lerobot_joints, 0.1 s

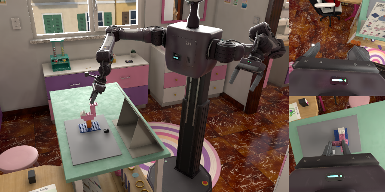R joints 87 67 -100 105 -67 -28 -21, 526 -353 215, 36 -23 -90, -56 -83 -1, 31. L joints 92 145 -45 146 -78 39 -94, 257 417 465, 55 -11 -83, -33 -94 -10, 110. Torso joints 866. Base. Camera 1404 782 961, -69 -57 -45, -64 76 2
{"right_j1.pos": 86.9, "right_j2.pos": 67.1, "right_j3.pos": -100.2, "right_j4.pos": 105.3, "right_j5.pos": -67.3, "right_j6.pos": -28.0, "right_j7.pos": -20.8, "right_grip.pos": 28, "left_j1.pos": 92.1, "left_j2.pos": 144.6, "left_j3.pos": -45.0, "left_j4.pos": 146.1, "left_j5.pos": -77.8, "left_j6.pos": 39.3, "left_j7.pos": -93.7, "left_grip.pos": 100, "t1.pos": 865.6, "forward.pos": 0.0, "left.pos": 0.0, "turn_left.pos": 0.0}

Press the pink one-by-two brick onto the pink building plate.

{"right_j1.pos": 86.3, "right_j2.pos": 73.8, "right_j3.pos": -100.6, "right_j4.pos": 107.8, "right_j5.pos": -62.9, "right_j6.pos": -26.8, "right_j7.pos": -30.3, "right_grip.pos": 18, "left_j1.pos": 91.9, "left_j2.pos": 144.3, "left_j3.pos": -45.2, "left_j4.pos": 145.9, "left_j5.pos": -77.7, "left_j6.pos": 38.9, "left_j7.pos": -93.6, "left_grip.pos": 100, "t1.pos": 865.5, "forward.pos": 0.0, "left.pos": 0.1, "turn_left.pos": 0.0}
